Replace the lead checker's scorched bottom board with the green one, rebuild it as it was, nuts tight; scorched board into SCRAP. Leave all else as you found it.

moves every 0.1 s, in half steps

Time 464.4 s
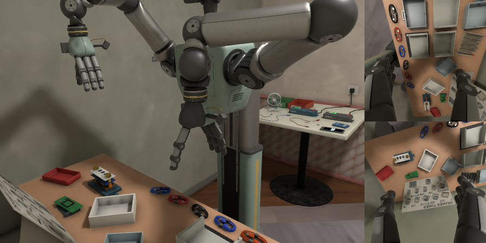C518 R419534469500600500562500421126t500425645i523574647m500574647r477574647e445463543 L507578409500600500421500438126t500576645i523426647m500426647r477426647e579497401

B510503503
hold
hold
hold
hold
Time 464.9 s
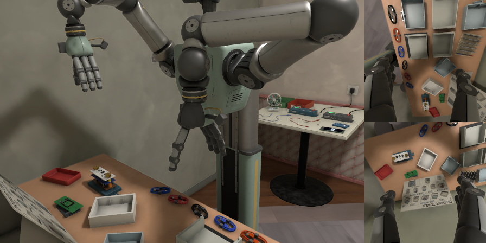C518 R418534466500600500562500422126t500425645i523574647m500574647r477574647e443463540 L506577407500600500422500438126t500576645i523426647m500426647r477426647e578497399

hold
hold
hold
hold
hold
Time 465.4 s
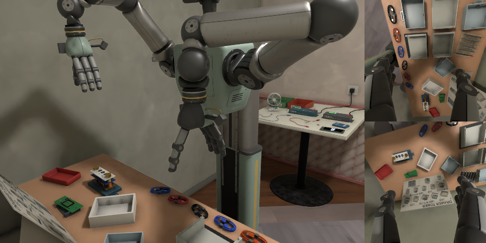C518 R418534466500600500562500422126t500425645i523574647m500574647r477574647e443463540 L506578407500600500422500438126t500576645i523426647m500426647r477426647e578497399

R502498506
Rr500504499
Rr500512494
Rr500518490
Rr500517490
